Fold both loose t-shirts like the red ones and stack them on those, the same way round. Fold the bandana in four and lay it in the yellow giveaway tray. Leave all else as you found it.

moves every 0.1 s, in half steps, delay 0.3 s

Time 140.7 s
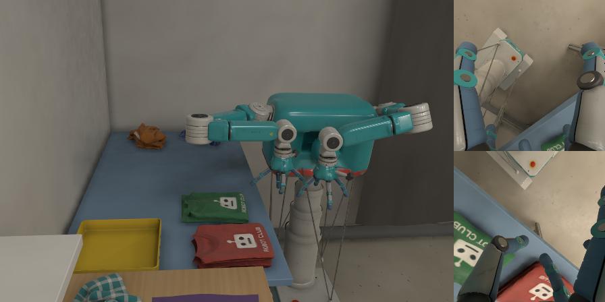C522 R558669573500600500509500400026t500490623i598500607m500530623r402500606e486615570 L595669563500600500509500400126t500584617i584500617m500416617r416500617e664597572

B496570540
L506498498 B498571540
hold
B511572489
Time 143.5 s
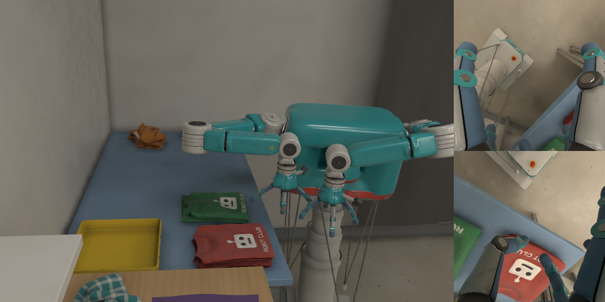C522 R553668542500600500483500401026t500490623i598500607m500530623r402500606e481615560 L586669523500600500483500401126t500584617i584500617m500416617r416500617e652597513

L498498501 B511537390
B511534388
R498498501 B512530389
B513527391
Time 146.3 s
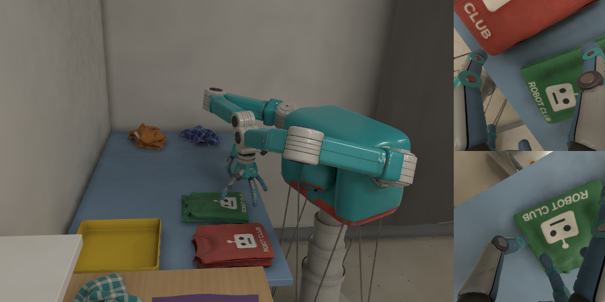C522 R522668599500600500410500457026t500490623i598500607m500530623r402500606e495615666 L526669561501600500410501457126t500584617i570500624m500416617r405500609e559597499

Li483500501
Li483500500
Li483500499
Li483500498
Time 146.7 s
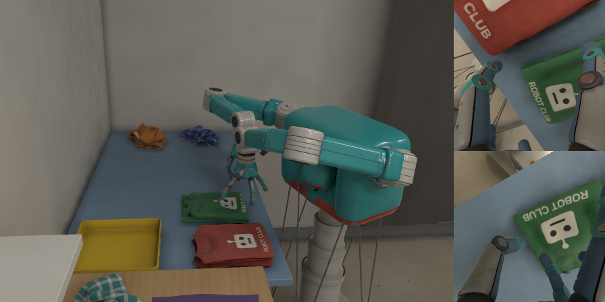C522 R522668599500600500410500457026t500490623i598500607m500530623r402500606e495615666 L526669561501600500410501457126t500584617i553500628m500416617r401500606e559597499

Li484500497
Rt500491500m500492500 Li484500496
Rt500489499m500493502 Li484500495
Rt500488499m500493501 Li485500494
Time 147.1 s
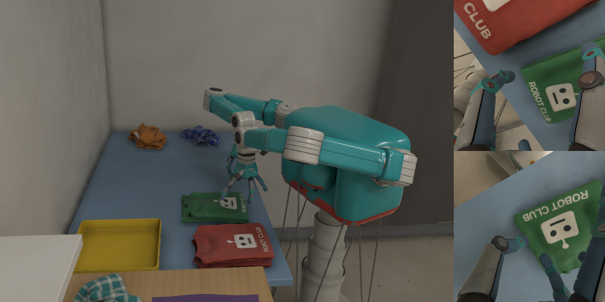C522 R522668599500600500410500457026t500490623i598500607m500530623r402500606e495615666 L526669561501600500410501457126t500584617i532500627m500416617r401500606e559597499

Rt500485500m500493501 Li485500493
Rt500487501m500493501 Li486500492
Rm500493501 Li487500491
Rm500492499 Li487500491
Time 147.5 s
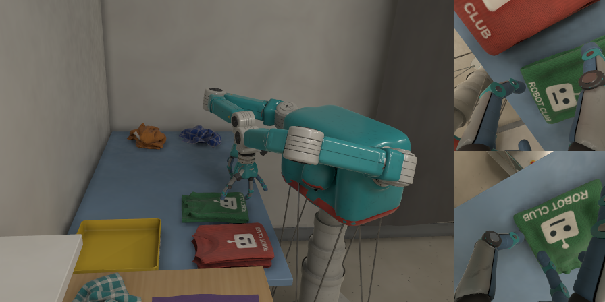C522 R522668599500600500410500457031t500480622i598500607m500524624r402500606e495615666 L526669561501600500410501457126t500584617i514500622m500416617r401500606e559597499

Rt500499500m500490498 Li488500490
Li489500489
Li490500489
Li491500489
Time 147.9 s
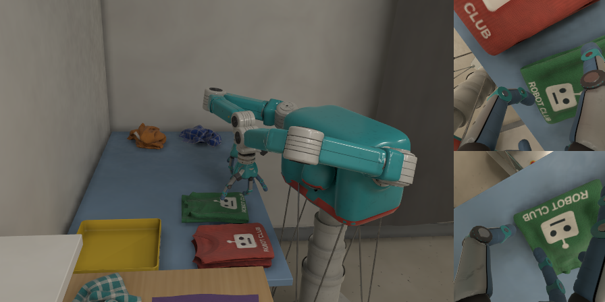C522 R522668599500600500410500457034t500467623i598500607m500515625r402500606e495615666 L526669561501600500410501457126t500584617i496500611m500416617r401500606e559597499

Li494500491
Li497500492
Lt500490504i499500494m500506503
Lt500482508i499500494m500508504
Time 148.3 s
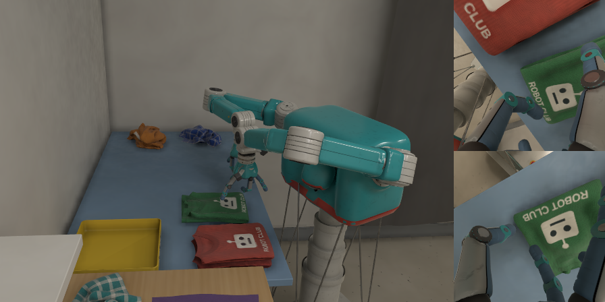C522 R522668599500600500410500457028t500467623i598500607m500509623r402500606e495615666 L526669561501600500410501457126t500584617i484500598m500416617r401500606e559597499

Lt500474509i499500494m500516507
Lt500474507i500500495m500516507
Lt500473504i500500495m500517506
Lt500472500i501500495m500517504
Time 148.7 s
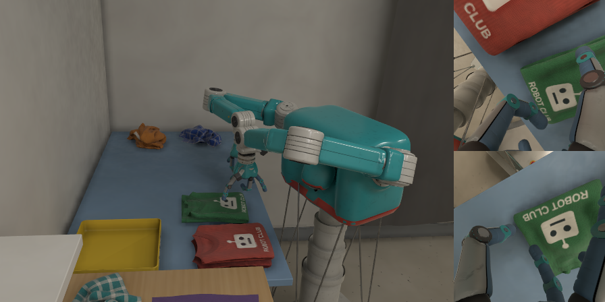C522 R522668599500600500410500457028t500467623i598500607m500508623r402500606e495615666 L526669561501600500410501457126t500571623i482500590m500421620r401500606e559597499

Lt500474498i501500495m500515503
Lt500477497i501500495m500512501
Lt500480497m500509501
Lt500483497m500507500
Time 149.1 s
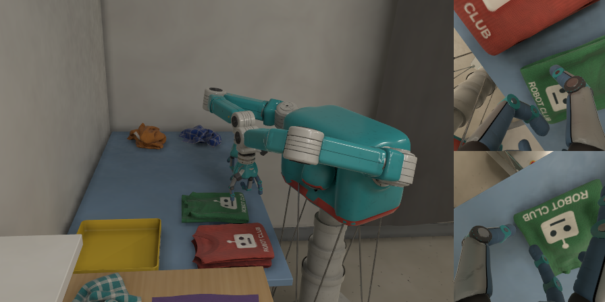C522 R522668599500600500410500457028t500467623i598500607m500508623r402500606e495615666 L526669561501600500410501457081t500536628i482500583m500442627r401500606e559597499

Lt500490497m500506499
Lt500495498m500505499
Lm500505499
Lm500505499
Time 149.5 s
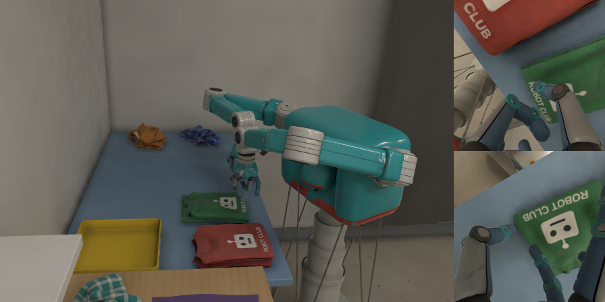C522 R522668599500600500410500457028t500467623i598500607m500508623r402500606e495615666 L526669561501600500410501457048t500513625i483500580m500452628r401500606e559597499

Lm500505498
Lm500504498
Lm500504498
Lm500505498
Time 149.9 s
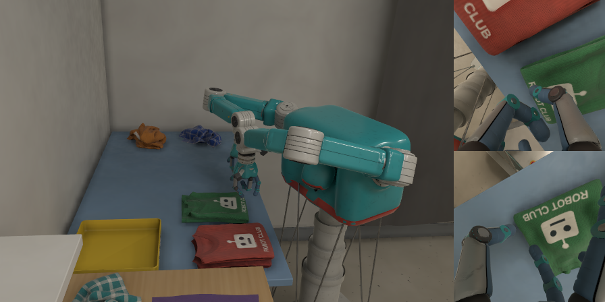C522 R522668599500600500410500457028t500467623i598500607m500508623r402500606e495615666 L526669561501600500410501457037t500508623i483500579m500458627r401500606e559597499

Lm500504498
hold
Re500498500 L503500501e499496503
R503500501e500494500 Lt500499500e499492503
Re502490499 Lt500498498e497488503
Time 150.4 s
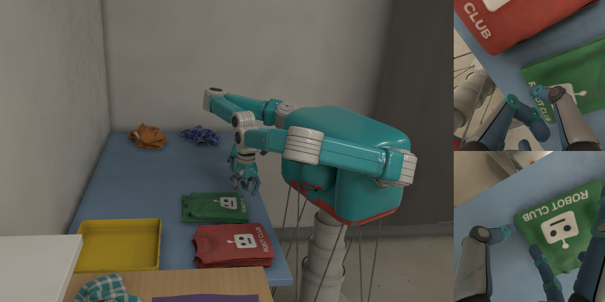C522 R522668599500600500410500457028t500467623i598500607m500508623r402500606e495615666 L526669561501600500410501457029t500508623i483500579m500466623r401500606e559597499

Re503488501 Lt500497498e497486503
R500498500e503486501 Lt500497498e498482505
Re503488501 Lt500498498e498484505
Re502488499 Le498486505
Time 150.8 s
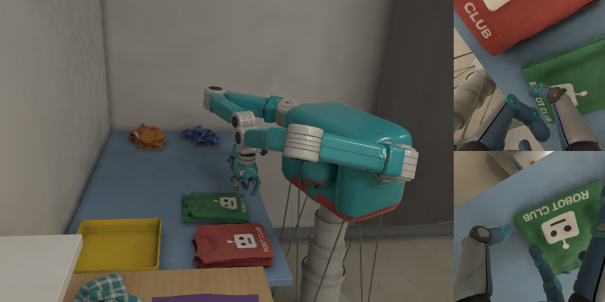C522 R522668599500600500410500457028t500467623i598500607m500508623r402500606e495612666 L526669561501600500410501457026t500506622i483500579m500467623r401500606e558595500

Re502486499 Le498486505
R502496499e502488499 L502496499e498488505
Re503490501 Le500490504
hold
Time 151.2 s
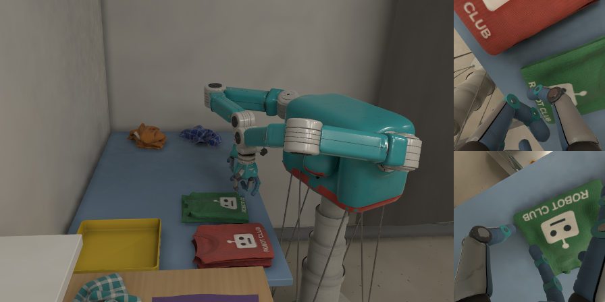C522 R522669599500600500410500457028t500467623i598500607m500508623r402500606e495610666 L526669561501600500410501457024t500504620i483500579m500467623r401500606e558592501

hold
hold
hold
hold
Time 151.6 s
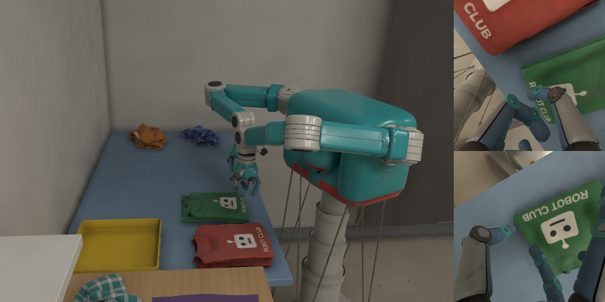C522 R522669599500600500410500457028t500467623i598500607m500508623r402500606e496608666 L526669561501600500410501457024t500504620i483500579m500467623r401500606e558590501

Lt500501501
hold
R503502501 L501500502499500503500
R503506503499500503500 L501506504500500504500
R504512505500500504500 L501512504500500504500
R502514506500500506500 L501514504500500504500
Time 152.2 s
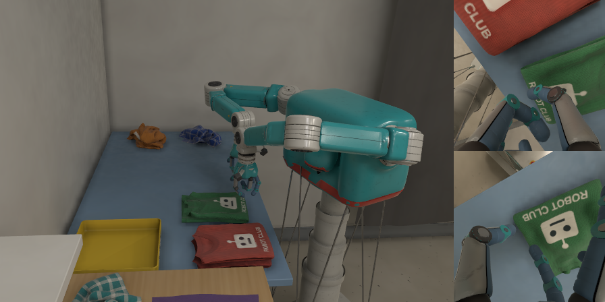C522 R522669599500600500410500457028t500467623i598500607m500508623r402500606e496608666 L526669561501600500410500457025t500505620i483500579m500467623r401500606e558590501

R502516506498498507500 L501516504500500506500
R504518505498498507500 L501518504498500507500
R504520505498500507500 L502520506498500507500
R502522506500500506500 L500520504498500507500
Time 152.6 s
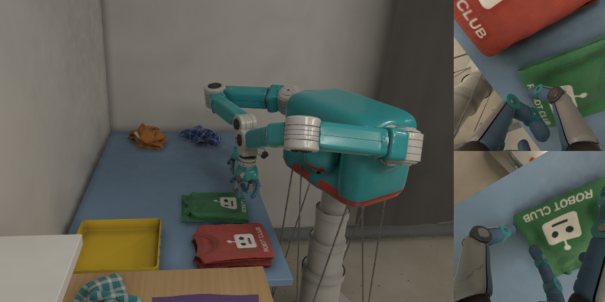C522 R523672600496600500410496456028t500467623i598500607m500508623r402500606e496611666 L526673561496600500410496456025t500505621i483500579m500467623r401500606e557591502

R502524506500500506500 L500522504501500508500
R504526505498500507500 L501524504501500508500
R504526505498498505500 L503524503498498507500
R503526503500498504500 L501524502498498505500
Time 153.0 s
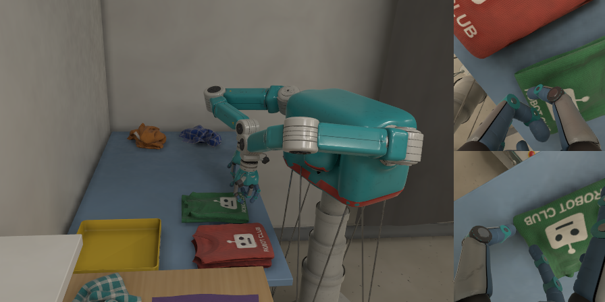C522 R523678601491600499411492456028t500467623i598500606m500508623r402500606e496615665 L525678562491600499410491456025t500505621i483500579m500467623r401500606e557593504

R501524502500500504500 L501522502500500504500
R503524501500500504500 L500524500500500504500
R503524501500500504500 L503524501500500504500
R503524501500500504500 L503522501500500504500
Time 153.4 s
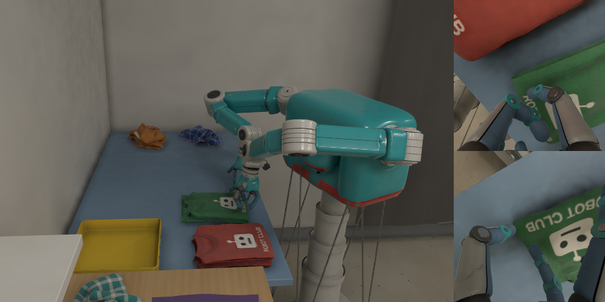C522 R523683601488599499411488455028t500467623i598500606m500508623r402500606e497618665 L525683563487599498411488456025t500505621i483500579m500467623r401500606e556595505

R500522500 L503520501
R500520500499500503500 L500518500499500503500
R503518501 L500516500
R503516501 L503514501501500502500
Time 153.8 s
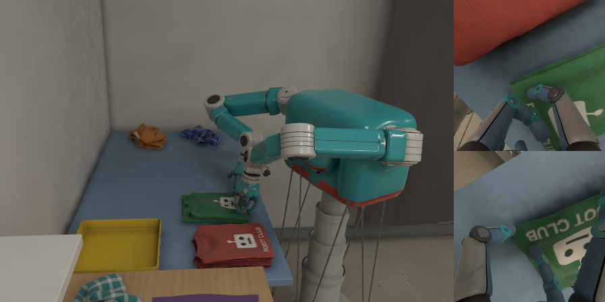C522 R523689601484599498412485455028t500467623i598500606m500508623r402500606e498624665 L525689563484599498412485456025t500505621i483500579m500467623r401500606e556599506

R500514500501500502500 L502514499501500502500
R500512500 L500510500
L500504500
hold
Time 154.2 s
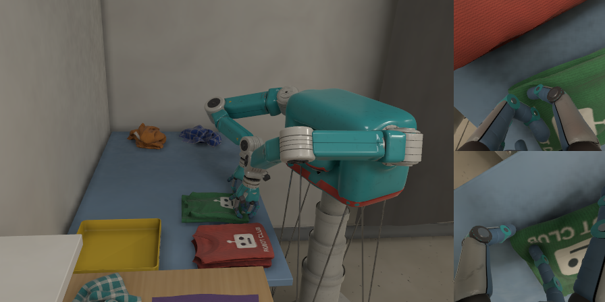C522 R523694601483599498412484455027t500467623i598500606m500508623r402500606e498627665 L525693562483599498412484456025t500505621i483500579m500467623r401500606e556601507

L500502500
Lm500499502
Lt500495497m500501501
Lm500507502
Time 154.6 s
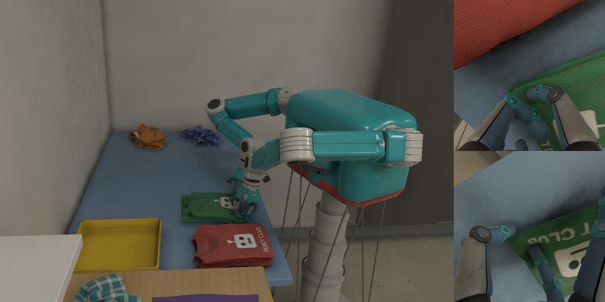C522 R523694601483598498412484455027t500467623i598500606m500507623r402500606e498627665 L525693563483598498412484456024t500505620i483500579m500467623r401500606e556601507

hold
Lm500507502
Lm500507502
Rt500501500 Lt500499500m500507501
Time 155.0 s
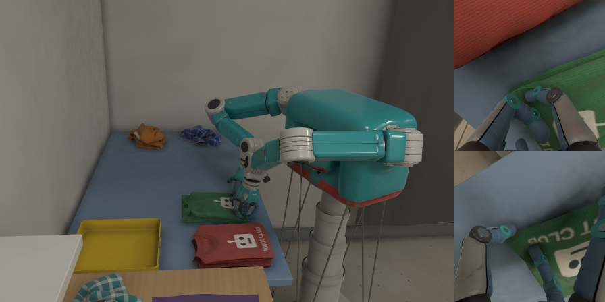C522 R523694601483598498412484455027t500467623i598500606m500507623r402500606e498627665 L525693563483599498412484456016t500501618i483500579m500471624r401500606e556602507

Lm500507501
Lm500508500
Lm500507500
Rt500499500
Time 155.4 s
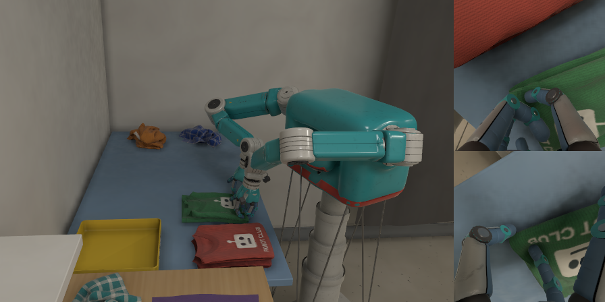C522 R523694601483598498412484455026t500468623i598500606m500507623r402500606e498627665 L526693563483599499412484456009t500501618i483500579m500478625r401500606e556602507

hold
hold
Rt500513501m500495497
Rt500510503
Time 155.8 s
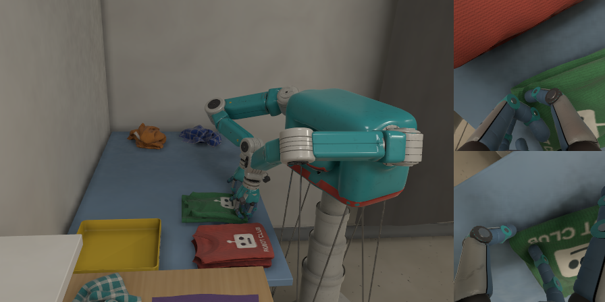C522 R523694601483598498412484455026t500468623i598500606m500507623r402500606e498627665 L526693563483599499412484456006t500501619i483500579m500482625r401500606e556602507

Rt500512502
Rt500513500
Rt500513499 Lm500504499
Rt500513499
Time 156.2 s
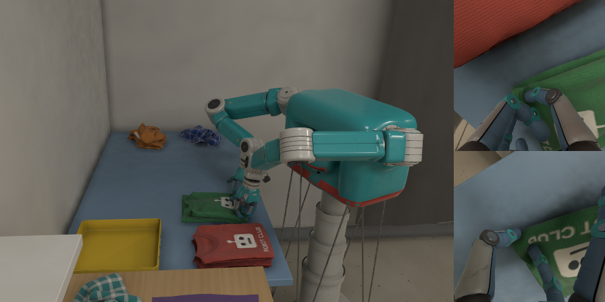C522 R524694601483599498412484455014t500478625i598500606m500505621r402500606e498627665 L526693563483599498412484456005t500501619i483500579m500482626r401500606e556602507

Rt500515496
Rt500520491 Lm500505499
Lm500506499
hold
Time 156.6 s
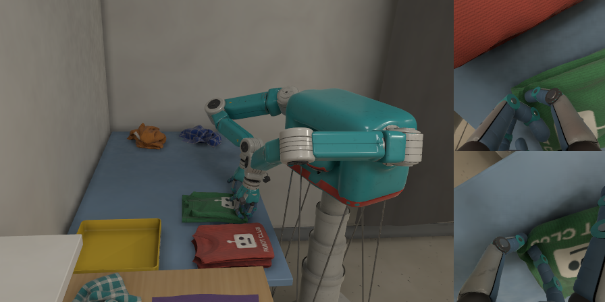C522 R523694601483599498412484455004t500489626i598500606m500507622r402500606e498627665 L526693563483599498412484456005t500501619i483500579m500483625r401500606e556602507

Lm500506499
Lm500506499
Lm500506499
hold
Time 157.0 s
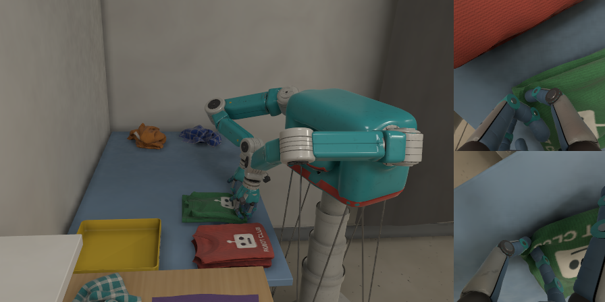C522 R523694601483598498412484455002t500494624i598500606m500510623r402500606e498627665 L526693563483599498412484456004t500501619i483500579m500484626r401500606e556602507

hold
hold
hold
hold
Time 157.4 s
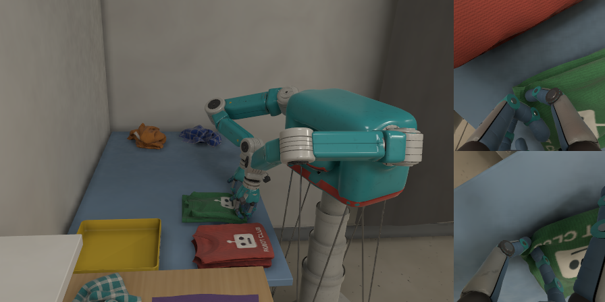C522 R523694601483598498412484455002t500494624i598500606m500510623r402500606e498627665 L526693563483599498412484456004t500502619i483500579m500485626r401500606e556601507

hold
hold
hold
hold
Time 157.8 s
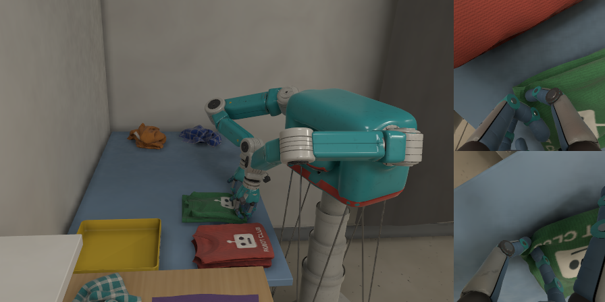C522 R523694601483598498412484455002t500494624i598500606m500510623r402500606e498627665 L526693563483599498412484456004t500502619i483500579m500485626r401500606e556601507

hold
hold
hold
hold
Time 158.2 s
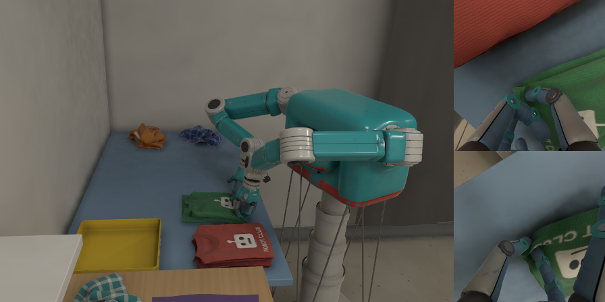C522 R523694601483598498412484455002t500494624i598500606m500510623r402500606e498627665 L526693563483599498412484456004t500502619i483500579m500485626r401500606e556601507

R498490501e498488501 L497492497
R496480501e496480501 L497480497
R496472500499502498500 L496470500500500500500m500506498
R498466501 L498466501499500498500
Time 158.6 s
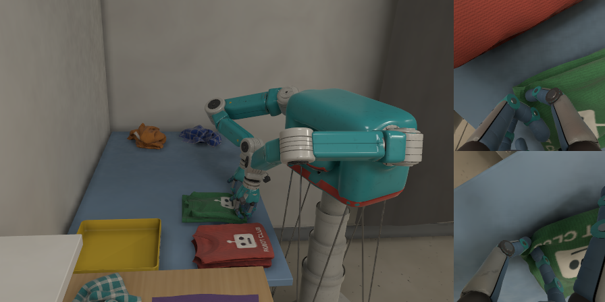C522 R523694602483599498412484455002t500495624i598500606m500510623r402500606e498626665 L525693563483599498412484456004t500502619i483500579m500485626r401500606e556601507

R496460500499500498500 L496462500
R493458498 L494458500499500498500
R494456500501500497500 L494454500
R492452501501500497500 L491450499501500497500
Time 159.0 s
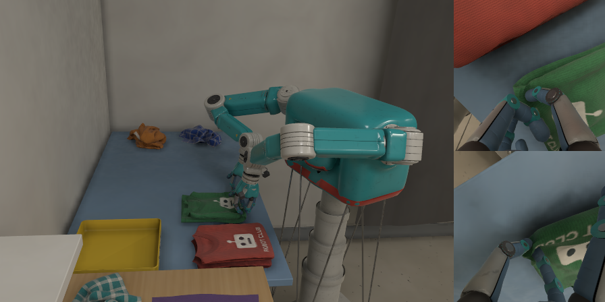C522 R522688602484599498411485456002t500496623i598500606m500512624r402500606e498623665 L524687563484599498412484456003t500502619i483500579m500485626r401500606e556598506

R489448500500500496500 L489450500500500496500
R487448499 L487448499500500496500
R482446498501500497500 L484446498
R480446497500500496500 L481446496500500496500
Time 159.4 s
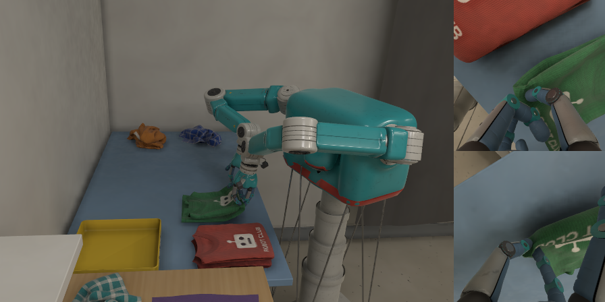C522 R520679601486599498411487456002t500497623i598500606m500512624r402500606e497616666 L523678562485599498411486456003t500502619i483500579m500485626r401500606e557593505

R477444496 L478444498
R478444498500500496500 L477444496500500496500
R480444497500500496500 L479444495500500496500
R479444495500500496500e504460505 L480442497500500496500e503488501
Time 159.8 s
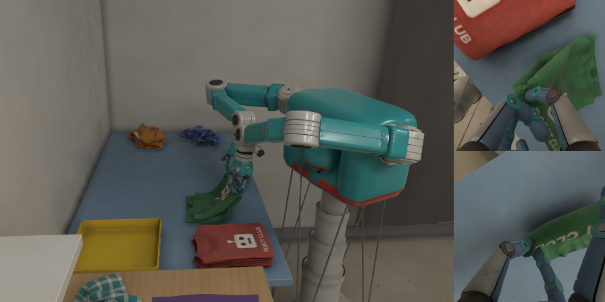C522 R516666601489599498411489456002t500497623i598500606m500512624r402500606e497605669 L518665562489599499411489456003t500502619i483500579m500485626r401500606e558587504

R481444496500500496500 L481444496500500496500e504476509
R481444496500500496500 L481444496500500496500
R484446498500500496500 L484446498500500496500
R485446495502500495500 L486446497500500496500
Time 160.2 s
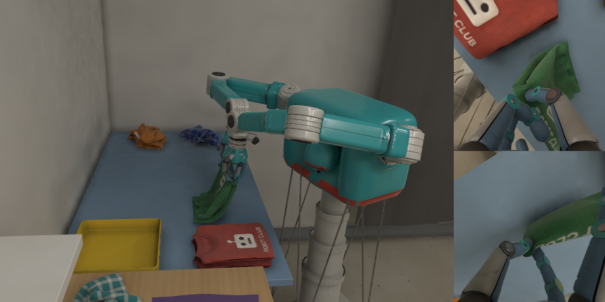C522 R511654600493600499410493456002t500497623i598500606m500512624r402500606e498597671 L513653561492600499411493456003t500502619i483500579m500485626r401500606e558583505

R487450494 L487450494500500496500
R489452494501500497500 L489452494
R493456492500500496500 L493456492500500496500
R494460490 L494458490
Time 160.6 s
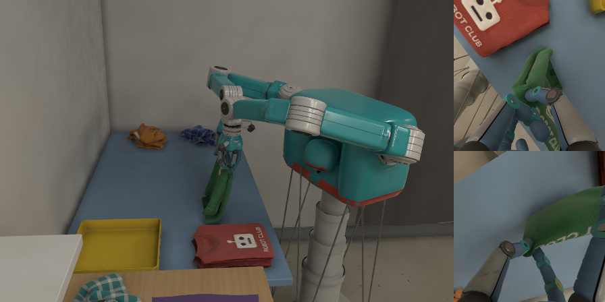C522 R507643599496600499410496456002t500497623i598500606m500512624r402500606e498592670 L510642560496600499410496456003t500502619i483500579m500485626r401500606e559579506

R495464487501500497500 L495462487
R497466486 L497466486499500498500
R498470488499500498500 L499470487
R499476492 L500476489499500498500
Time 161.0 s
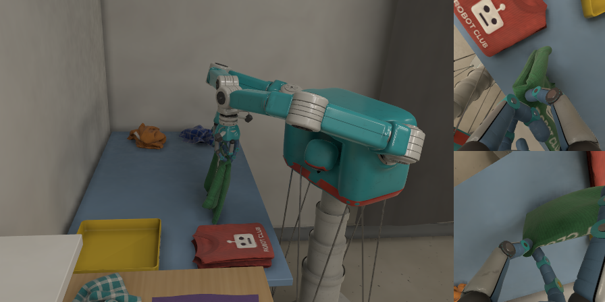C522 R506635596499600500410499456001t500497623i598500606m500512624r402500606e498589668 L508633557498600500410498456003t500502619i483500579m500485626r401500606e560576507

R500484496 L500484494
hold
hold
hold
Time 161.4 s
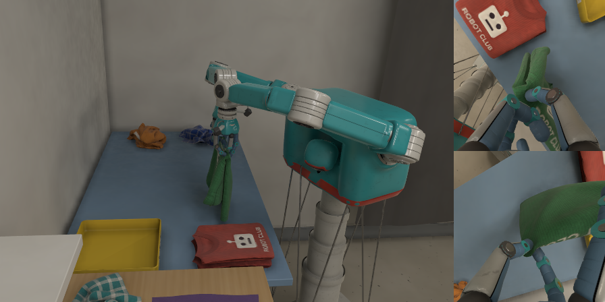C522 R505630594500600499410500456001t500498623i598500606m500512624r402500606e498587666 L507629555499600499410499456003t500502619i483500579m500485626r401500606e561574506

hold
hold
hold
hold
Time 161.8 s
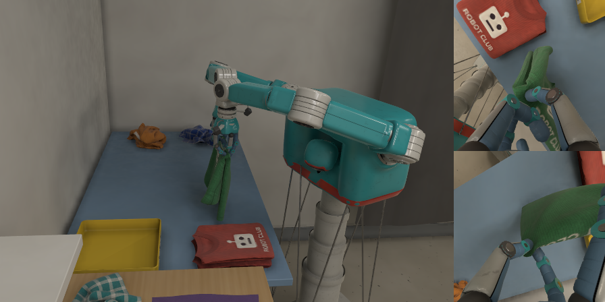C522 R505630594500600499410500456001t500498623i598500606m500512624r402500606e497587666 L507629555499600499410499456003t500502619i483500579m500485626r401500606e561574506

hold
hold
hold
hold
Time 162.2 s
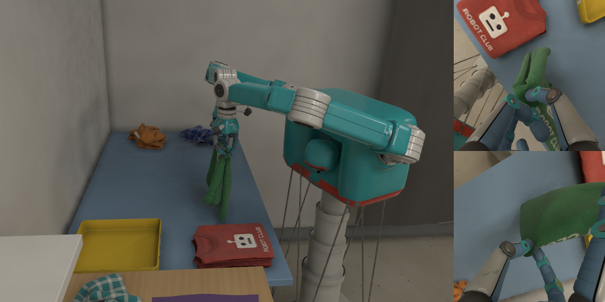C522 R505630594500600499410500456001t500498623i598500606m500512624r402500606e497587666 L507629555499600499410499456003t500502619i483500579m500485626r401500606e561574506

hold
hold
hold
hold
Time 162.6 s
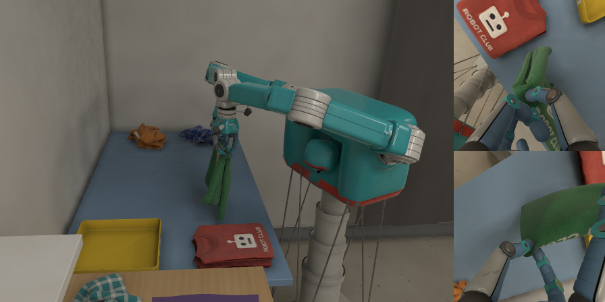C522 R505630594500600499410500456001t500498623i598500606m500512624r402500606e497587666 L507629555499600499410499456003t500502619i483500579m500485626r401500606e561574506

hold
R499496492 L500496494500498500500
R497494482 L498494484
R495492476 L495492476
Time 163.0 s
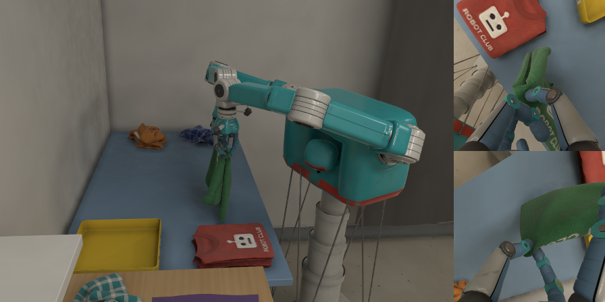C522 R505630594500600499410500456001t500498623i598500606m500512624r402500606e497587666 L507629555499600499410499456003t500502619i483500579m500485626r401500606e561574506

R494492474501498502500 L494492472
R491492471 L493492471501498502500
R490492469 L492492469
R491492465499498503500 L491492465501498502500
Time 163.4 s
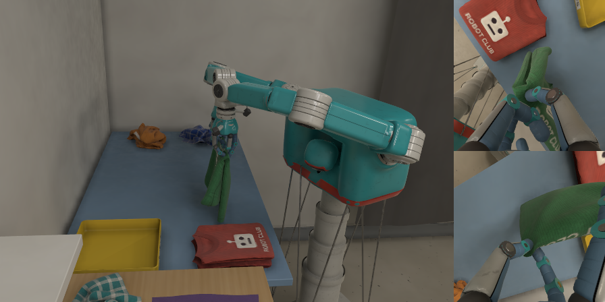C522 R504629590500600500410500456001t500498623i598500606m500512624r402500606e496587662 L506628551499600499411499455003t500502619i483500579m500485626r401500606e561574505

R490492463 L490492463499498503500
R487490462500498504500 L489490461500498504500
R487490460 L488490459
R485492456500498504500 L486492458500498504500
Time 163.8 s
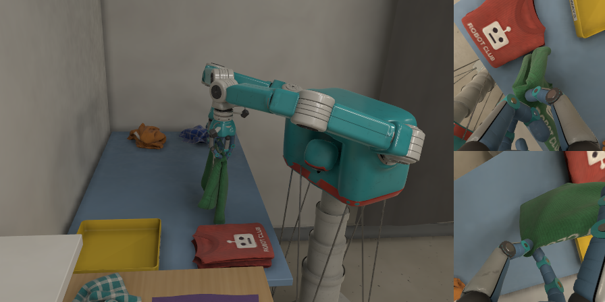C522 R501628583498600500411498454001t500498623i598500606m500512624r402500606e495587655 L504627544498600500411498454003t500502619i483500579m500485626r401500606e562574501

R485494456 L485494456500498504500
R485494456500500504500 L485494456500498504500
R483492455498500507500 L484492455500500504500
R482494453 L484494455500500504500
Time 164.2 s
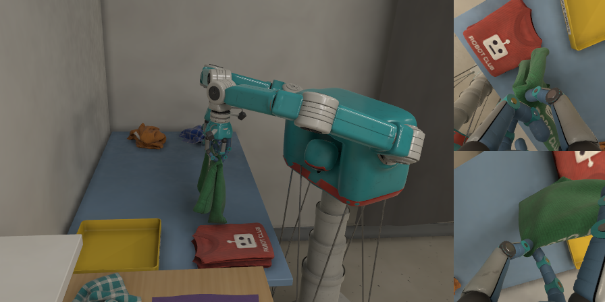C522 R497627573496600500412496453001t500498623i598500606m500512624r402500606e493586644 L500626534495600500412495453003t500502619i483500579m500485626r401500606e564574495

R482496453500498504500 L484496455500500504500
R483496455500498506500 L483496455498500505500
R483494455498500507500 L483496457498500507500
R481496456498500507500 L483496457498500507500
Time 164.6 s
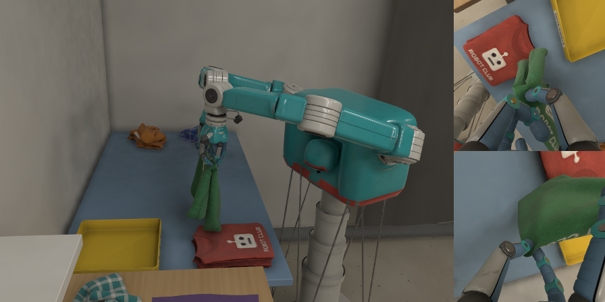C522 R493626564493600499412493453001t500498623i598500606m500513624r402500606e493586636 L497625525492600500412493452003t500502619i483500579m500485626r401500606e565575492

R481498458498500507500 L483496457500498506500
R482498460498500507500 L482498460500500506500
R483498462498500507500e511492461 L483498462498500507500
R483498462498500507500 L484498463498500507500
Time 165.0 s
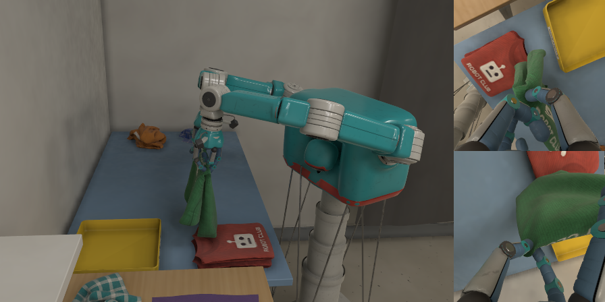C522 R489626554488599499413489453001t500498623i598500606m500513624r402500606e495586627 L492625515488599499413488452003t500502619i483500579m500485626r401500606e566576488

R484498465498500507500 L484498465498500507500
R483500468498500507500 L485498467498500507500
R484498470498500507500 L484500470498500507500
R487498473498500507500 L485500473498500507500
